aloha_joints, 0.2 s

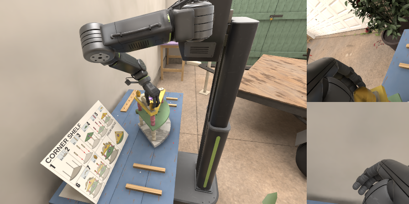R joints 24 111 -50 123 101 -11 38, 421 -379 471, 14 51 -85, 96 -26 0, 30, tips 13 18 104, 17 61 105, 3 60 105, -10 61 102, -24 62 92. L joints 85 22 -128 118 102 -72 -121, 248 124 287, 0 -1 -100, 87 -49 0, 21, tips 15 -21 104, 20 -55 106, 6 -55 105, -9 -36 47, -18 -35 43. Torso joints 934. Base. Camera 87 741 729, 20 -81 -55, -98 -21 -4
[1.483, 0.393, -2.240, 2.057, 1.773, -1.259, -2.116, 0.26, 0.015, -0.021, 0.104, 0.020, -0.055, 0.106, 0.006, -0.055, 0.105, -0.009, -0.036, 0.047, -0.018, -0.035, 0.043, 0.412, 1.943, -0.881, 2.140, 1.764, -0.196, 0.668, 0.38, 0.013, 0.018, 0.104, 0.017, 0.061, 0.105, 0.003, 0.060, 0.105, -0.010, 0.061, 0.102, -0.024, 0.062, 0.092, 0.934, 0.000, 0.000, 0.000]

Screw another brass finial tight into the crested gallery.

[1.560, 0.158, -2.354, 2.115, 1.642, -1.336, -2.361, 0.08, 0.012, -0.033, 0.101, 0.019, -0.047, 0.103, 0.005, -0.052, 0.104, -0.009, -0.035, 0.047, -0.018, -0.034, 0.043, 0.417, 1.944, -0.883, 2.141, 1.770, -0.198, 0.663, 0.38, 0.013, 0.018, 0.104, 0.017, 0.061, 0.105, 0.003, 0.060, 0.105, -0.010, 0.060, 0.102, -0.024, 0.062, 0.092, 0.933, 0.000, 0.000, 0.000]
